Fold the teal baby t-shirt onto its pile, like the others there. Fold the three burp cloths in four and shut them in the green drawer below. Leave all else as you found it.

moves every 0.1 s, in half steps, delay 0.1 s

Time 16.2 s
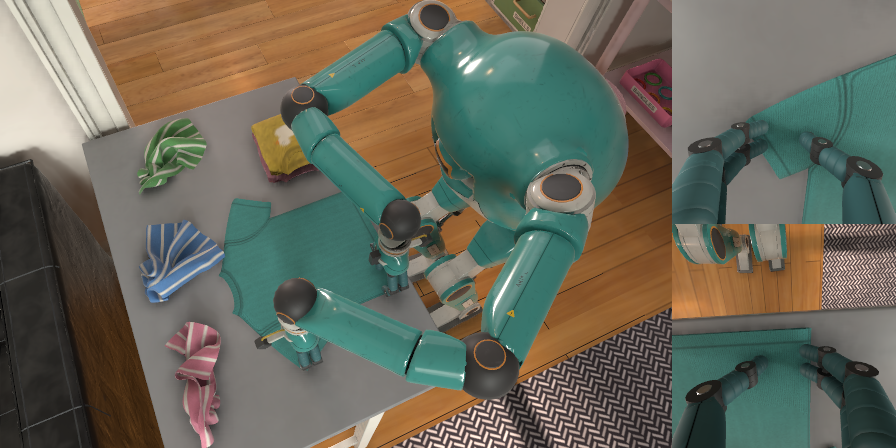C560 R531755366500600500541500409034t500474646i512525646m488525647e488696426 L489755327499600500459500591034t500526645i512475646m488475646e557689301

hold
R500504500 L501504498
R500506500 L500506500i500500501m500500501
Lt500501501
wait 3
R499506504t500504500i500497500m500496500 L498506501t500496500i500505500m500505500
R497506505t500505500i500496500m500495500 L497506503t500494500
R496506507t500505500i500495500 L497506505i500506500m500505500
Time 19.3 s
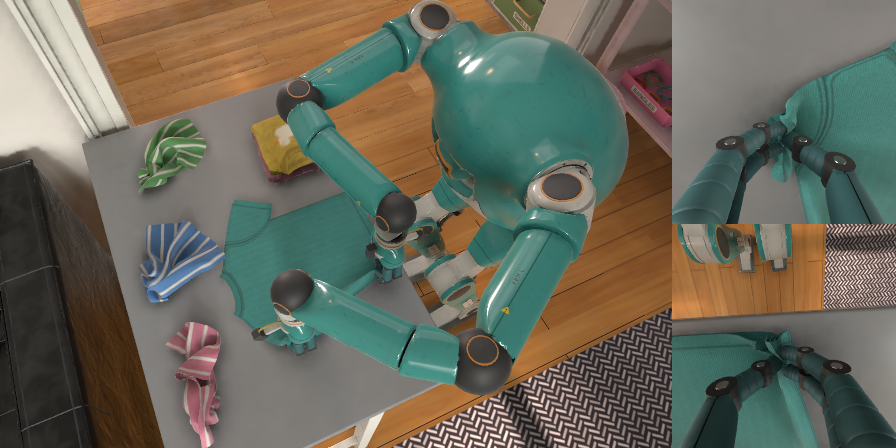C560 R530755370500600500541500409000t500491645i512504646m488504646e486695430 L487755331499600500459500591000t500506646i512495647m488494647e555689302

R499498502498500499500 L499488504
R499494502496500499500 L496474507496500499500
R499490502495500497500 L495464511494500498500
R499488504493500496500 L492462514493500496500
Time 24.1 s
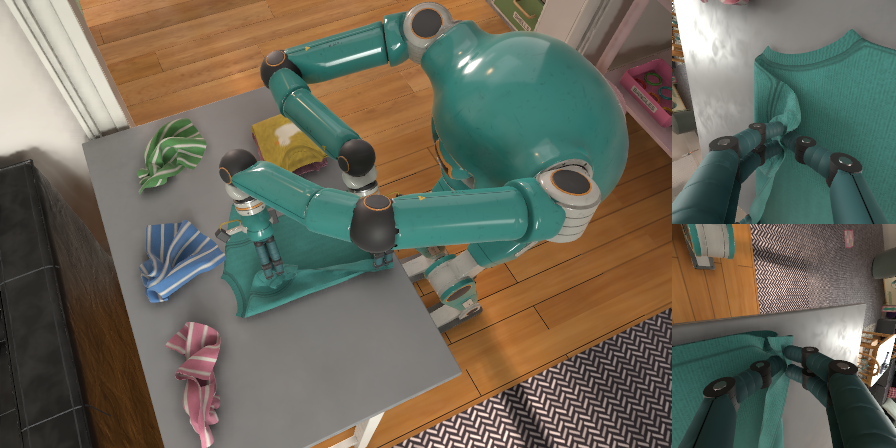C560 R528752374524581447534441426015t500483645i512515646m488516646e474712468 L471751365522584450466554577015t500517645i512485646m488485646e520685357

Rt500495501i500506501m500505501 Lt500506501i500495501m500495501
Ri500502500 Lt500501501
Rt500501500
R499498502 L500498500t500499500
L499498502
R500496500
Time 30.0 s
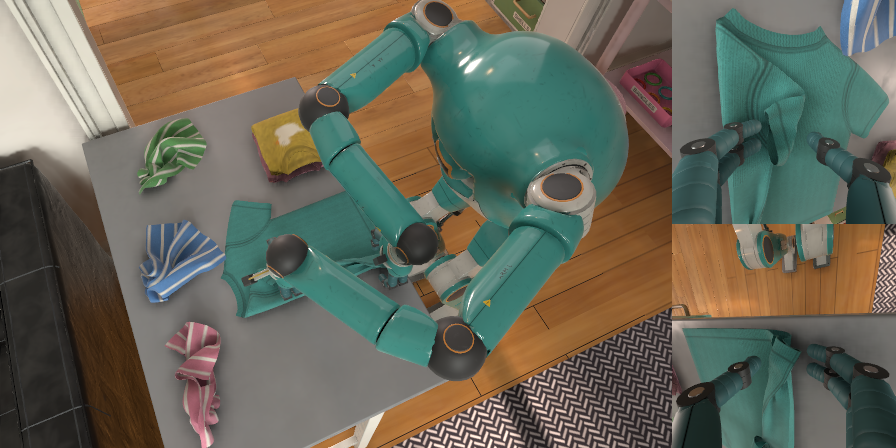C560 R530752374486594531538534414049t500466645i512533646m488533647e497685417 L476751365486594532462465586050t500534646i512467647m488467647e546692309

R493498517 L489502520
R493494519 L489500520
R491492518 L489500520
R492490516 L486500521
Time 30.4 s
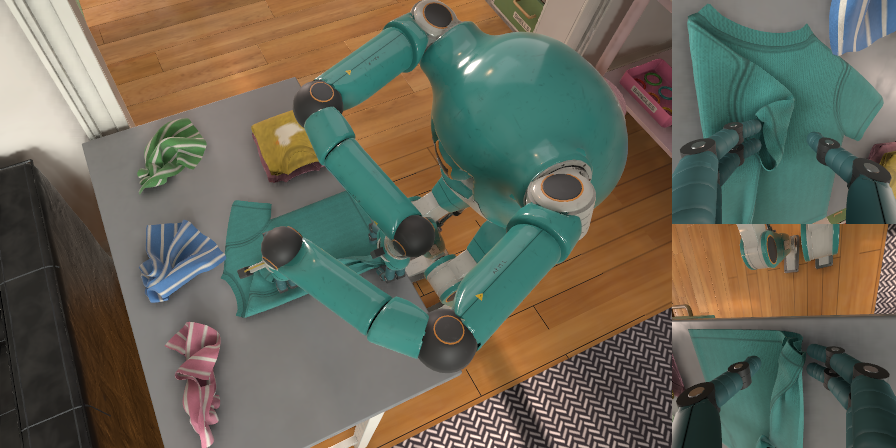C560 R528751378486594531538534414049t500466645i512533646m488533647e494685420 L473751370486594532462465586050t500534646i512467647m488467647e543691312

R493488517 L486498521
R493490517 L488498522
R491494518 L488498522
R491498520 L488500522
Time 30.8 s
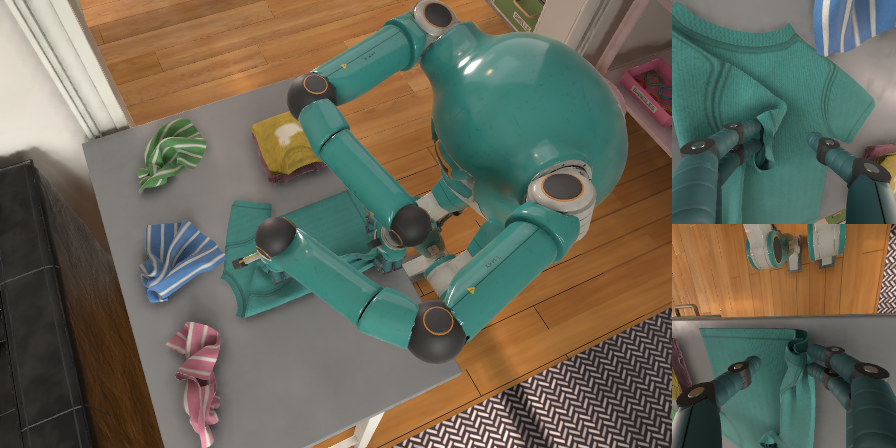C560 R526749381486594531538534414049t500466645i512533646m488533647e491683423 L471751374486594532462465586050t500534646i512467647m488467647e540691315

R490500522 L488500522
R490500522e487492517 L490500522
R491502520 L491500518
R493502517 L493500513
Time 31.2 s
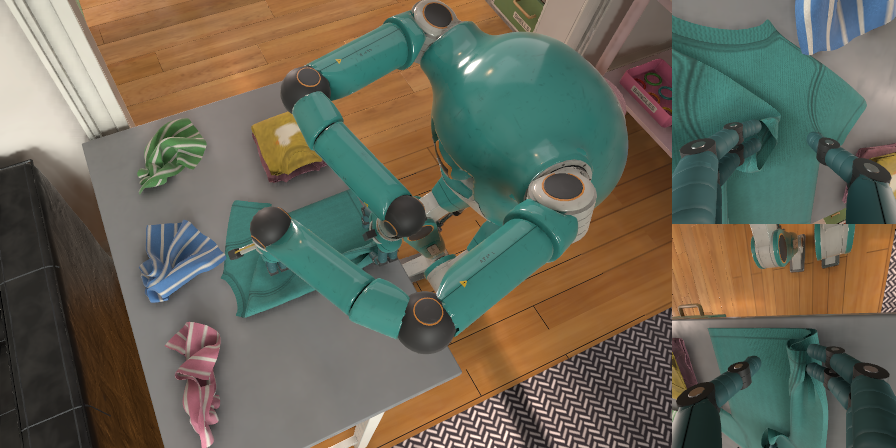C560 R524749386486594531538534414049t500466645i512533646m488533647e488682427 L468750379486594532462465586050t500534646i512467647m488467647e537691319

R495504511 L496502507
L497500503
hold
hold
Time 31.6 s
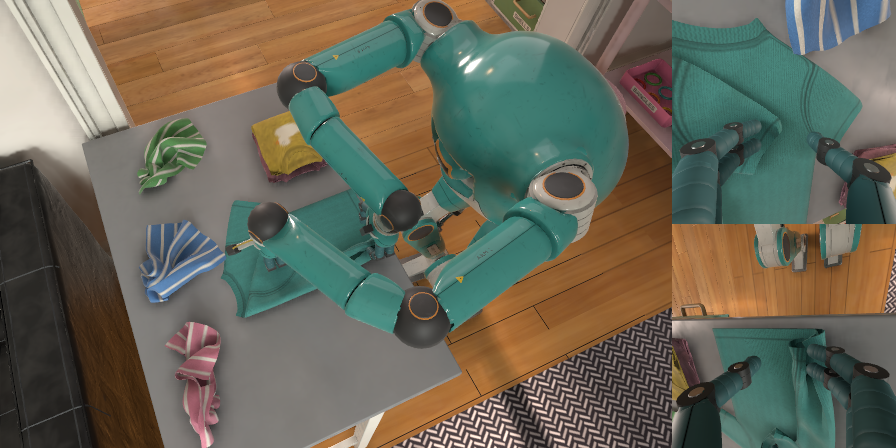C560 R523750388486594531538534414049t500466645i512533646m488533647e487682428 L467751380486594532462465586050t500534646i512467647m488467647e536691320

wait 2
R500502500 L499500502
R498504499 L497498503
R498504501 L496498509
R495504505 L494496513
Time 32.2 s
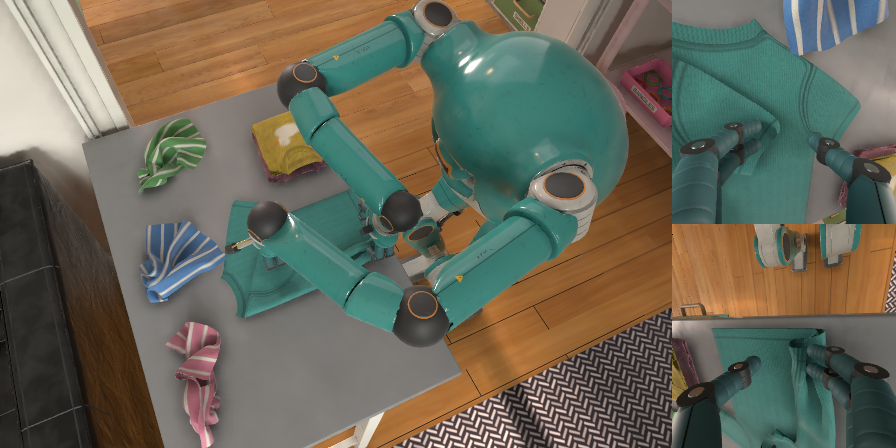C560 R523750388486594531538534414049t500466645i512533646m488533647e487683428 L467750381486594532462465586050t500534646i512467647m488467647e535691321

R493504511 L492496516
R492502516 L490494516
R489498526 L492492516
R485496533 L492488516
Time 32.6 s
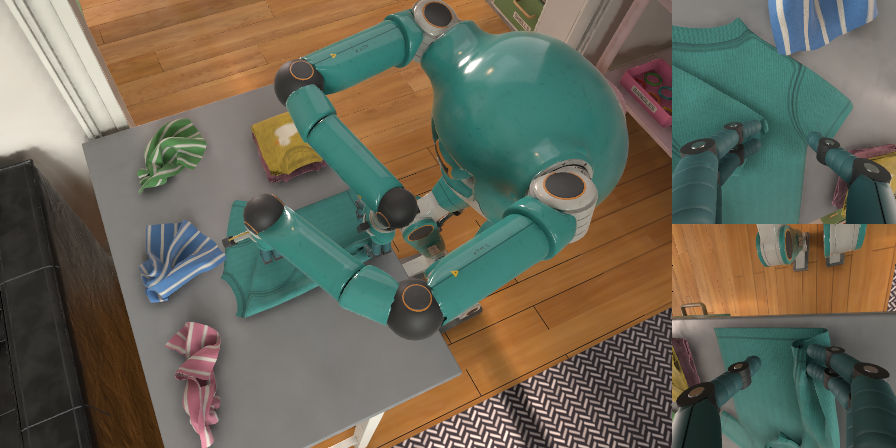C560 R521750391486594531538534414049t500466645i512533646m488533647e485683431 L465749384486594532462465586050t500534646i512467647m488467647e533691323

R484492535 L493482513
R485490533 L496478509
R489490526 L498482506
R493494519 L499486504
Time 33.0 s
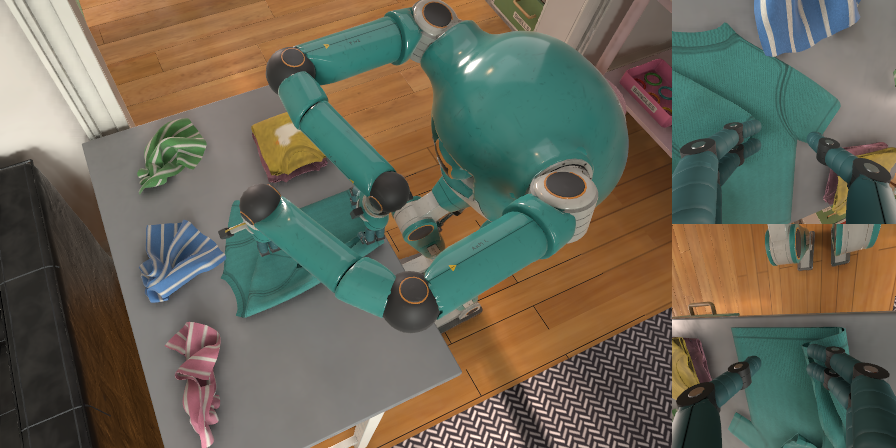C560 R518749398486594531538534414049t500466645i512533646m488533647e481682438 L464745387486594532462465586050t500534646i512467647m488467647e532689325

R496498509
hold
hold
hold
R495492511498500499500t500507500i500494500m500493500 L503496495496500499500t500493500i500507500m500507500
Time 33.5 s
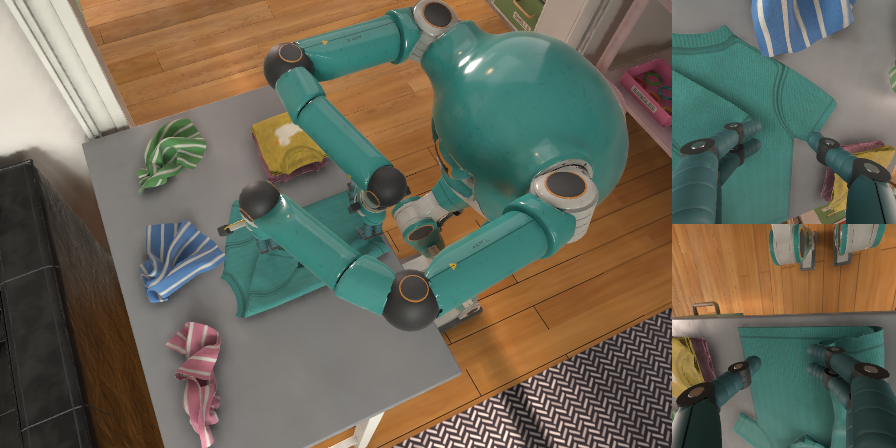C560 R518748399486594531538534414049t500466645i512533646m488533647e481681439 L464744387486594532462465586050t500534646i512467647m488467647e532689325

R488486524495500497500t500512500i500488500m500488500 L507492489494500498500t500488500i500512500m500512500
R478478538491500496500t500512500i500488500m500488500 L510486484492500498500t500488500i500512500m500512500
R469472548489500495500t500503500i500498500m500498500e473476578 L514484479489500495500t500496499i500504499m500503499
R463470554489500495500t500511497i500492498m500491498 L517482475487500494500t500488496i500510497m500509497
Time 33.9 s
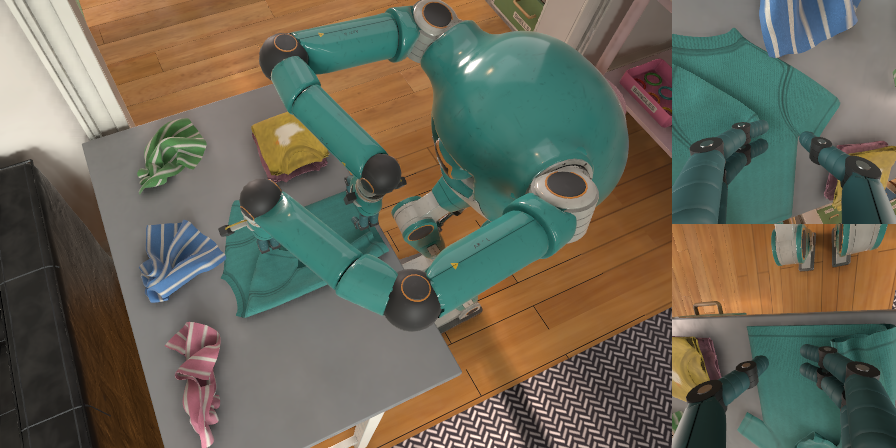C560 R514745405488596527539529413028t500477645i512522646m488522647e476678451 L465742384487595527461470587028t500523646i512478647m488478647e533686325

R459472555489500495500t500502500i500499500m500498500 L522484473487500494500t500496499i500503499m500503499
R457476555487500493500t500509497i500493498m500492498 L524482471487500494500t500490497i500508498m500508498
R455480552487500493500t500498501i500499501m500501501 L528486472487500493500t500504502i500498502m500499502
R443484551489500495500t500503499i500498500m500497499 L536488472486500492500t500498500i500502500m500501500
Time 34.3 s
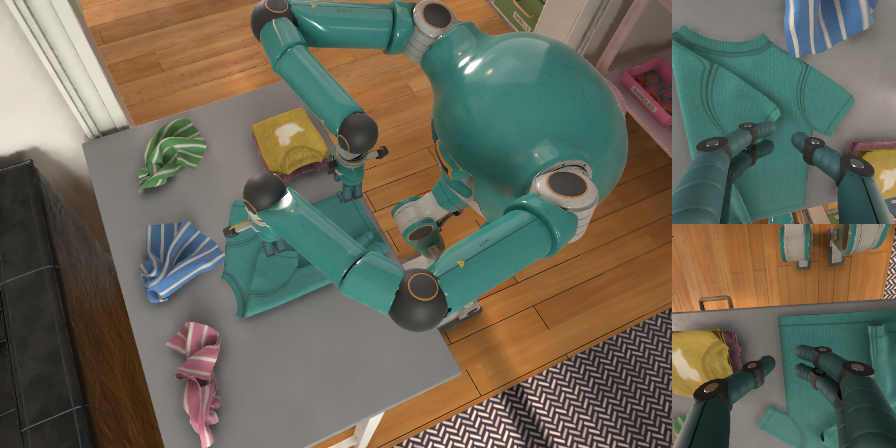C560 R505739416492598517540519410016t500484644i512518645m488517646e472676473 L470739378491598518460480589013t500514643i512484645m488484645e534682322

R431488550489500495500t500496502i500501501m500502501 L550490474485500494500t500505502i500497501m500497501
R418490544487500493500 L566492476487500494500m500498501
R410492536487500494500 L577492481487500493500e529474468
R409494524489500495500 L579492492487500493500e526472478
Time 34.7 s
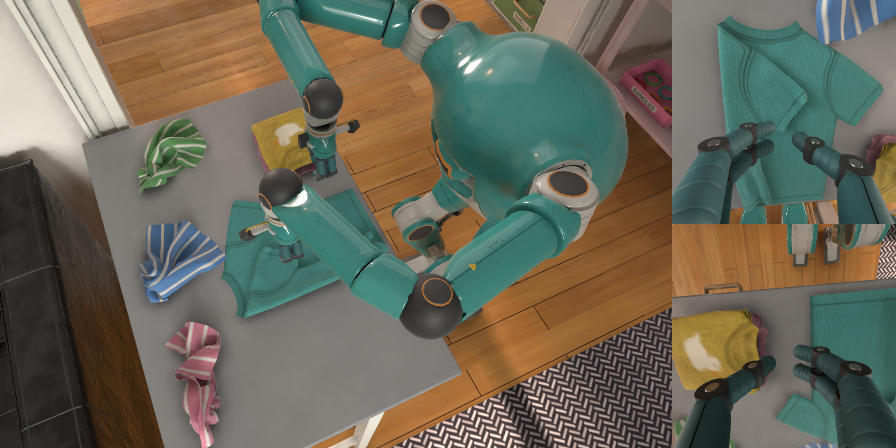C560 R490737426497600508541508409020t500481645i512519646m488518646e474677496 L482737373496600509459490591020t500519645i512482646m488481646e540677317

R413496510489500495500m500501500 L578494504487500494500
R422500492493500496500e503504513 L573500521491500494500
R432504474496500499500e494502484 L566500538495500497500
R436508462 L565506559
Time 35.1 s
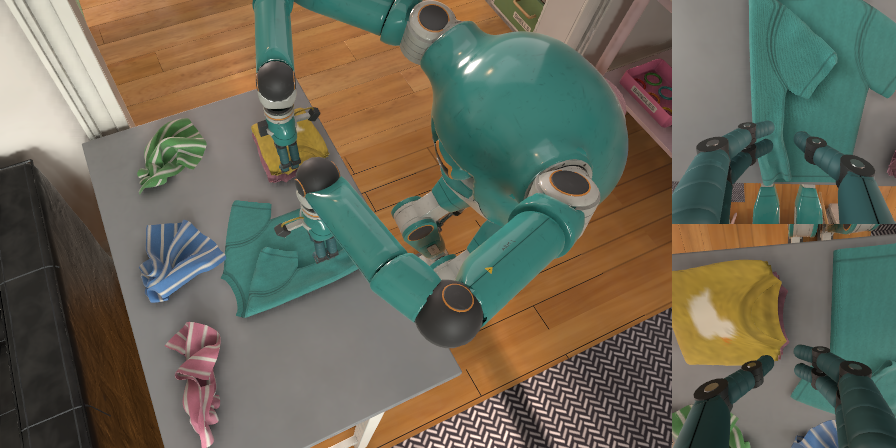C560 R472736427501600501541500409021t500480646i512519646m488519647e475678499 L499736375499600501459499591021t500519645i512482646m488481647e542673315

R437514458 L564510571
R438518459 L556512577
R444518460 L546512578
R457518468 L529516572
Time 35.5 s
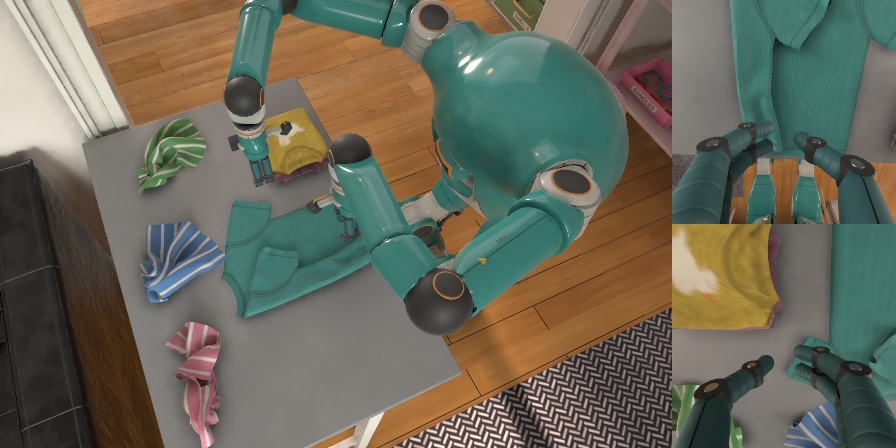C560 R459739418501600501541500409021t500480646i512519646m488519647e472681489 L511738390499600500459500591021t500519645i512482646m488481647e536673323

R468520473 L514520566
R477522477 L503524561
R482526481 L495526559e467510555
R488526484 L490528555
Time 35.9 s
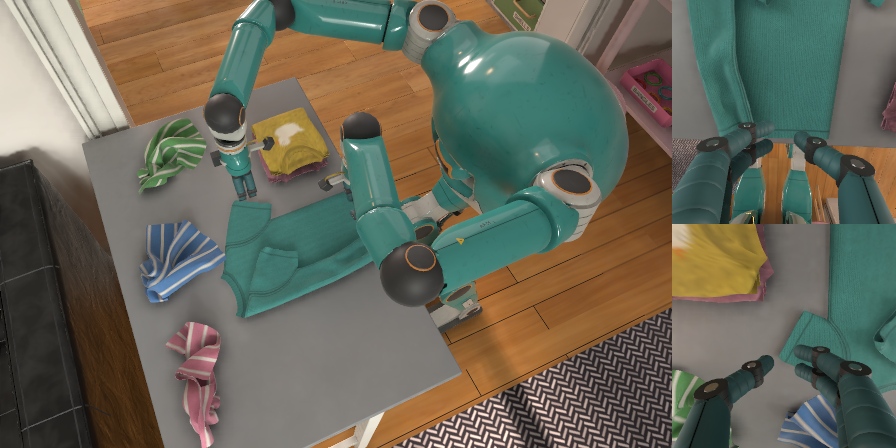C560 R452743412501600500541500409021t500480646i512519646m488519647e471685483 L514743404500600500459500591021t500519645i512482646m488481647e528675334

R491524487 L484528552
R496516491 L486522538500500500500
R500510494e501498498 L492514523
L496508509
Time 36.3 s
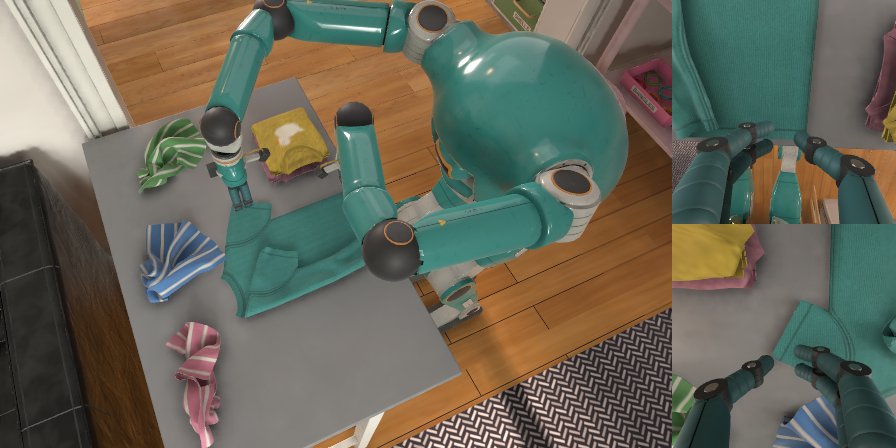C560 R451748410500600500541500409021t500480646i512519646m488519647e471686481 L511748414500600500459500591021t500519645i512482646m488481647e524678343

hold
R500500500 L500500500
hold
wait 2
R499504498 L498504501
